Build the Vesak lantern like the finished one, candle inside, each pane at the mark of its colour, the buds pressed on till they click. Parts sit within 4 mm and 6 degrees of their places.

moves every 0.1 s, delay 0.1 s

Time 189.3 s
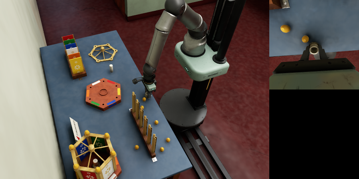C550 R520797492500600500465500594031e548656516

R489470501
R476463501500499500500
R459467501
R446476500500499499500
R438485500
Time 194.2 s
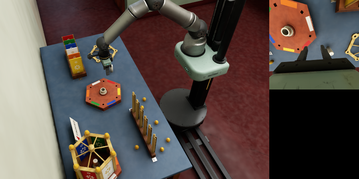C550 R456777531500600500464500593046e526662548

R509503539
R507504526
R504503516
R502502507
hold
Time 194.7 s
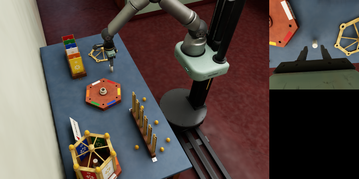C550 R460779547500600500464500593046e527660554

hold
hold
R500500500500501500500
hold
hold
R499507500
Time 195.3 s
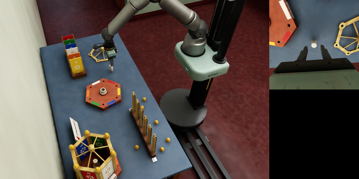C550 R460779547500600500465500594046e527660554

R499515500
R500521500
R500522500
R500519500
R500513500
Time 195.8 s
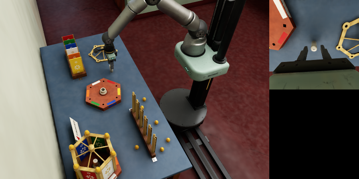C550 R460788547500600500465500594046e522665554

hold
R500501500
R500500500500500500460
R500501500500500500460
R500500500500500500465
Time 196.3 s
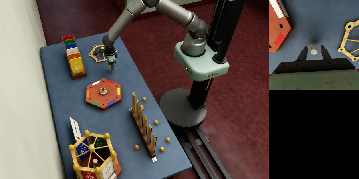C550 R460791547500600500465500594022e521666554

hold
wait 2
R500493498
R500486493
R500480478
R499477463
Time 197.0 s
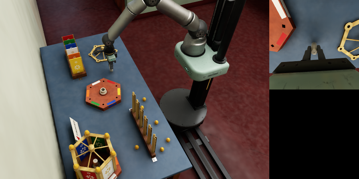C550 R460787545500600500465500594021e524663552

R497478451500501499500
R495481445500502500500
R492484442
R490484442500501500500
R487487446
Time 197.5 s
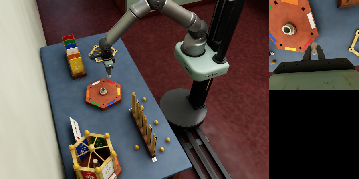C550 R457776519500600500467500594021e527663540

R486490450500501500500
R487496461
R490502473
R494508487
R498510495
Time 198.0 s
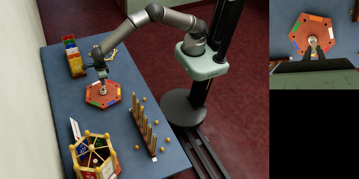C550 R450773494500600500468500595021e524674527

R500507499
hold
hold
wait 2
R500501501
R500504501
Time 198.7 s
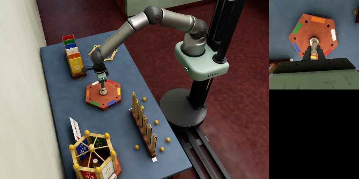C550 R450775494500600500468500595021e523675527

R500505500
R500506500
R501506500
R501506500
R500506500
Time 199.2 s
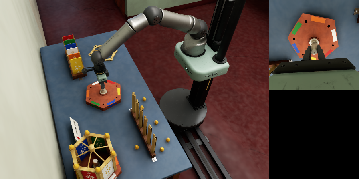C550 R450778494500600500468500595021e523676527

R500507500
R500507500
R500507500
R500507500
R500507500
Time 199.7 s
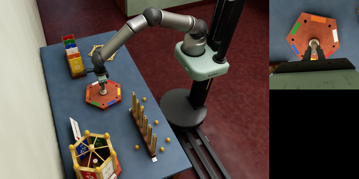C550 R450781494500600500468500595021e522678526

R500506500
hold
R499501500
R500501500
hold
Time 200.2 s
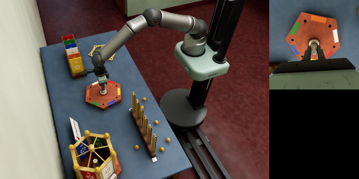C550 R450781494500600500468500595021e522678526

hold
hold
hold
R500501500500500500514
hold
R500500500
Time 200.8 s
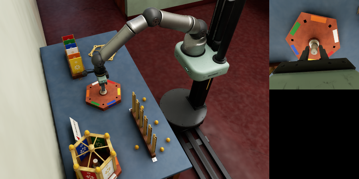C550 R450782494500600500468500595035e522678526

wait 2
R500498500
R500492500
R501483500
R501468499500498500500
R504455498500495500487
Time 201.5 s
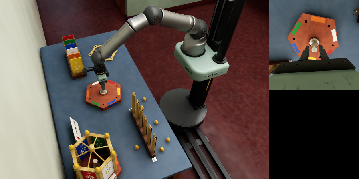C550 R450774494500600500467500594035e524674527

R514449495500487500500
R526452490500479499500
R538463483500474499500
R547473478500470500500
R551480474500469500500
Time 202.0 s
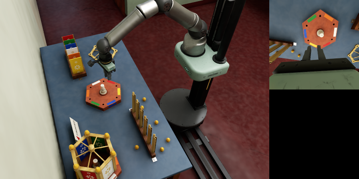C550 R464752488500600500437500577022e534660530

R550485470500469500500
R548489466500469500500
R545489464500471499500
R538490465500477499500
R529492469500482500500
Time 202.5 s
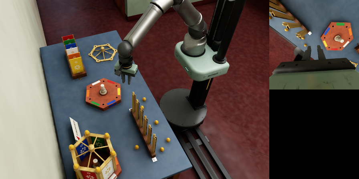C550 R490744470500600500405500530022e547649530

R518496478500489500500
R509498486500496500500
R504500494
hold
hold
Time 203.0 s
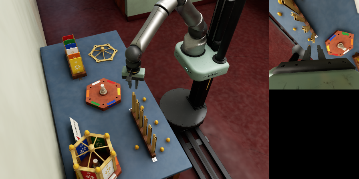C550 R498742461500600500401500516022e550649526

hold
hold
R500507500
R500516499
R500527499
R500535500
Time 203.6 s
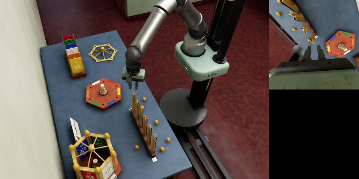C550 R498747461500600500401500517022e548651525

R500534500
R500528500
R500519500
R500512500
R501506500
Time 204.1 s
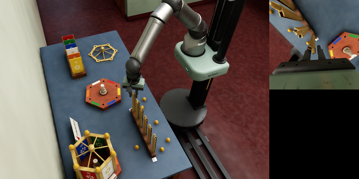C550 R497762461500600500401500517022e545655522

hold
hold
R500500500500500500478
hold
hold
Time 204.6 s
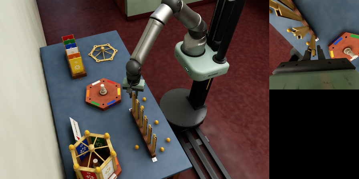C550 R498764461500600500401500517010e544656521

hold
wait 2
R500492499
R499482499
R499468500
R495458501500502500500
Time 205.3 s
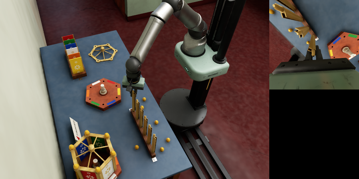C550 R497756461500600500401500517010e546653523

R483458502500506500500
R469466505500510499500
R454478511500513499500
R446488516500515500500
R444496522500517501500
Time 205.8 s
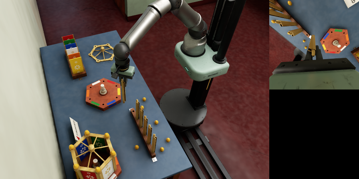C550 R481740464501600500406501533010e544654525

R446501528500518501500
R448504533500518500500
R450507536500518500500
R453509539500518500500
R457510542500518500500
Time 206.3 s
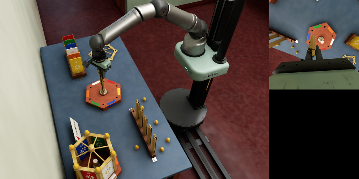C550 R453741482501600500423501563010e530666527

R460513544500516501500
R464517544500514501500
R473522537500512500500
R482525528501509500500
R491521515
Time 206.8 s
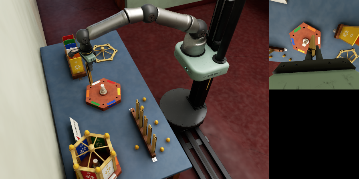C550 R434751504501600500443501582010e518678535

R497515504500501501500
R500508500
R501502500500500500500
hold
hold
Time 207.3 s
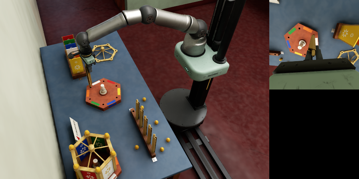C550 R432757507500600500445500583010e516681536

R500500500
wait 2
R500501500
R500503500
R500505500
R500505500
R500505500
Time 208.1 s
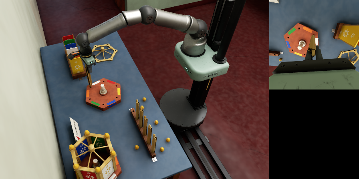C550 R432758507500600500445500583010e516681536

R500505500
R500505500
R500504500
R500504500
R500505500
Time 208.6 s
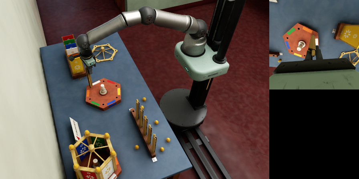C550 R432761507500600500445500583010e515682536

R500505500
R500505500
R500504500
R500504500
R500504500
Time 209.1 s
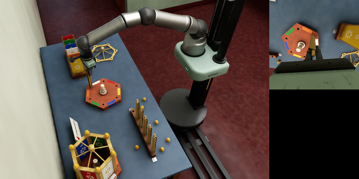C550 R432763507500600500445500583010e515683536

hold
hold
R500500500500500500512
hold
hold
hold
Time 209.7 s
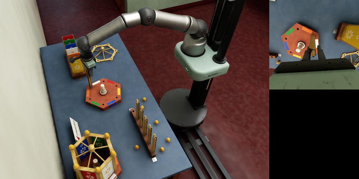C550 R432764507500600500445500583022e515683536

hold
hold
R500491500
R500480500
R500464500
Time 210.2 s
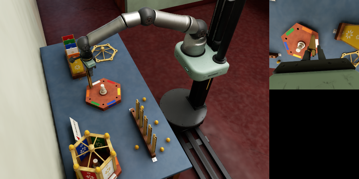C550 R432761507500600500445500583022e516682536

R502454499
R511456495500498500500
R521464489500495500500
R537475479500490500500
R550485471500487499500
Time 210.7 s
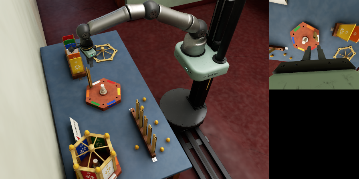C550 R439740503500600500440500580022e525667536

R555493467500485499500
R554498464500483500500
R554501462500482500500
R553503461500481500500
R550504459500481500500
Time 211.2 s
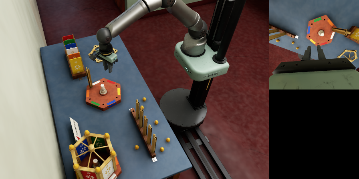C550 R469738483500600500418500557022e542652532

R549505456500481499500
R546506454500481499500
R543506454500483500500
R538505457500485500500
R530504462500488500500
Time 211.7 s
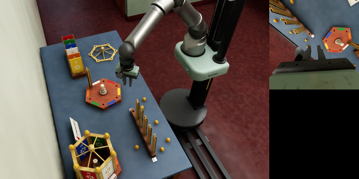C550 R495741459500600500403500525022e549651523

R520504473500493500500
R512504484
R505502493
hold
hold
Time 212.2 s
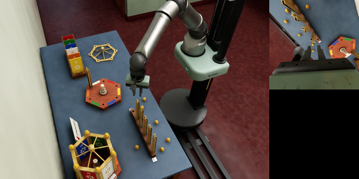C550 R503742448500600500401500517022e550653519

hold
hold
R500507501
R500516501500499500500
R499528500
R499535500
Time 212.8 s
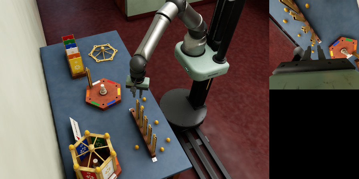C550 R502747448500600500401500516022e549654518

R500535500
R500528500
R500520500
R500512500
R500506500
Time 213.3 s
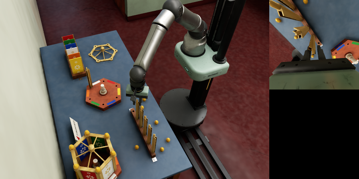C550 R502763448500600500401500516022e545660514

hold
hold
R500499500500500500478
hold
R500500500
hold
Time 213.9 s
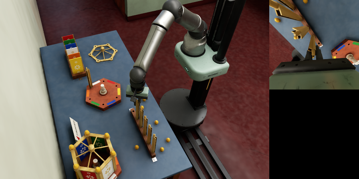C550 R502763448500600500401500516010e545660514

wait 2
R500492500
R500483500
R499470501500501500500
R496462505500504500500
R489463516500513499500
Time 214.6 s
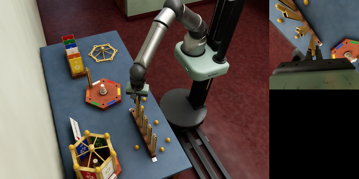C550 R502756448500600500401500516010e547657516

R479470528500522499500
R470479539500530500500
R466488546500535500500
R464494548500538500500
R464499549500540500500
